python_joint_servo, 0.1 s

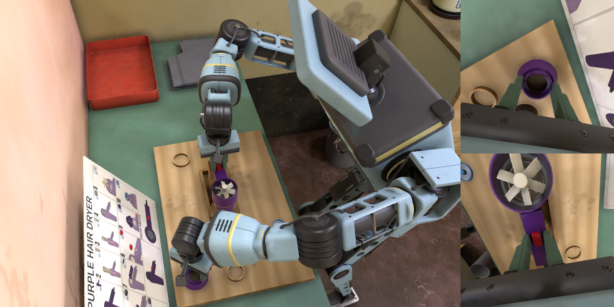R joints 138 23 -101 96 106 -86 -14, 500 -73 179, 1 -1 -100, 100 -8 1, 22. L joints 131 16 -126 60 -63 69 81, 646 177 52, 0 0 -100, 71 -70 0, 46. Torso joints 377. Base. Camera 711 700 1183, -20 -61 -76, -95 30 0
right.servo_j([2.406, 0.395, -1.754, 1.677, 1.856, -1.493, -0.249])
right.gripper.move(0.022)
left.servo_j([2.285, 0.284, -2.193, 1.048, -1.092, 1.210, 1.407])
left.gripper.move(0.046)
torso.move(0.377)
base.move(0.000, 0.000, 0.000)

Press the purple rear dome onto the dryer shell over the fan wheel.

right.servo_j([2.413, 0.395, -1.747, 1.674, 1.864, -1.503, -0.251])
left.servo_j([2.297, 0.287, -2.190, 1.054, -1.089, 1.220, 1.408])
left.gripper.move(0.043)
